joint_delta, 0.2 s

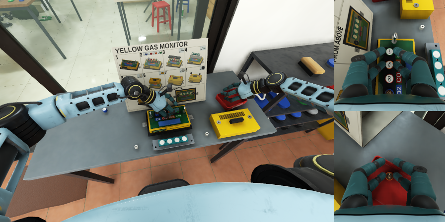R joints 44 83 -67 88 126 -40 27, 512 -415 35, 49 45 -74, 67 -74 0, 15, tips 19 -16 131, 19 15 131, -19 16 131, -19 -16 131. L joints 74 24 -91 94 -88 44 -117, 445 -106 74, 0 -67 -74, -100 0 0, 15, tips 19 15 131, 19 -16 131, -19 -16 131, -19 16 131. Torso joints 683. Base. Head -11 56. Camera 123 -15 551, 55 -10 -83, -19 -98 0

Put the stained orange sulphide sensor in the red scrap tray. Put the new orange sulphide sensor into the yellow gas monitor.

R500500500500499500500508t500493500i500507500m500500499r500500499 L500500500499500500500508t500507500i500493500m500500499r500500498 B500500500
